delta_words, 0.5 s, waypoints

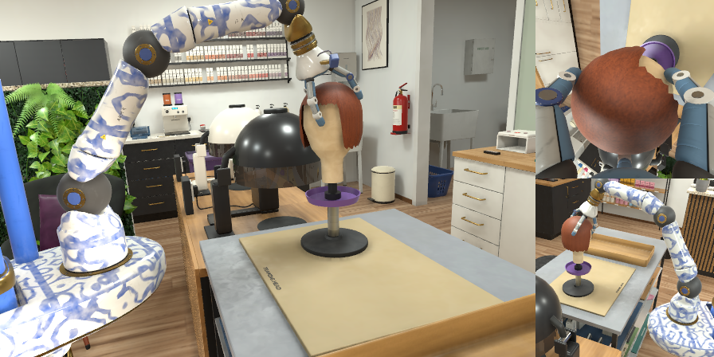R 152 54 951, 38 90 19, -92 36 12, 133, tips 0 -72 147, 60 33 148, -71 41 146. Base. Camera 433, -1 23 97, 100 6 0

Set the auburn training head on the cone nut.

R down 3 cw 2 open 1t500500500i501501499m503499501 B500500500
